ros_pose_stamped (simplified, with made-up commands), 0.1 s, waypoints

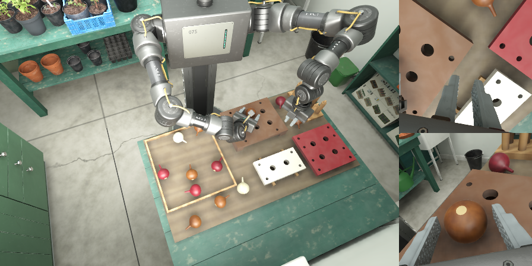R 363 181 81, -69 60 -41, 66 75 0, 69. L 485 310 167, 0 0 -100, 83 56 0, 19. Base. Camera 963 -170 1068, -47 8 -88, 16 99 0
right_pose: {position: {x: 0.3634, y: 0.1814, z: 0.0806}, orientation: {x: -0.295, y: -0.787, z: -0.190, w: 0.508}}
right_gripper: {position: 0.0691}
left_pose: {position: {x: 0.4848, y: 0.3102, z: 0.1672}, orientation: {x: 0.471, y: 0.882, z: -0.001, w: 0.002}}
left_gripper: {position: 0.0186}
base: {forward: 0.0000, left: 0.0000, turn_left: 0.000}

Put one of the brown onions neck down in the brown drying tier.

right_pose: {position: {x: 0.3635, y: 0.1812, z: 0.0805}, orientation: {x: -0.289, y: -0.788, z: -0.192, w: 0.509}}
right_gripper: {position: 0.0451}
left_pose: {position: {x: 0.4849, y: 0.3101, z: 0.1671}, orientation: {x: 0.471, y: 0.882, z: 0.001, w: 0.004}}
base: {forward: 0.0002, left: 0.0000, turn_left: 0.000}
